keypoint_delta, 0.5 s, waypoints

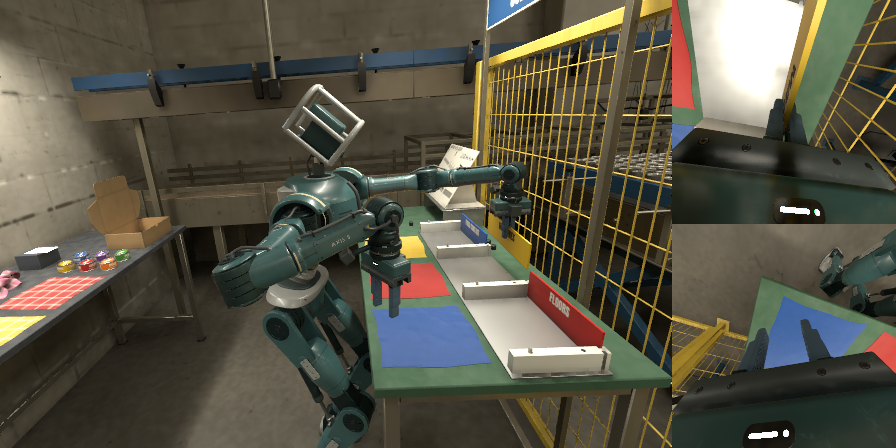R 80 404 660, -1 100 0, -52 -1 86, 46. L 540 417 1077, 1 100 6, 100 -1 -2, 4. Base. Camera 559, -2 30 95, 100 7 0

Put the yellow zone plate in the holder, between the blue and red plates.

R500500500 L499526500496500500505500500 B500500500
